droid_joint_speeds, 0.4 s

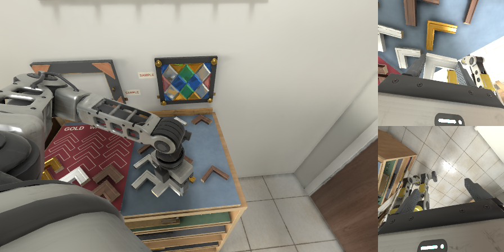R joints 29 110 -7 125 -62 98 -150, 273 -375 360, 0 0 -100, 0 -100 0, 110. L joints 61 66 -90 135 62 -80 65, 281 224 84, 0 0 -100, -11 -99 0, 71. Torso joints 427. Base. Head 35 43. Camera 108 47 546, 60 42 -68, 57 -82 0

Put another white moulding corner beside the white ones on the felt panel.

[0.00, 0.00, 0.00, 0.00, 0.00, 0.00, 0.00, 0.00, -0.11, 0.93, 0.02, 0.05, 0.15, 0.43, -0.78, 0.45, 0.000, 0.000, 0.000, 0.000, 0.00, 0.00]
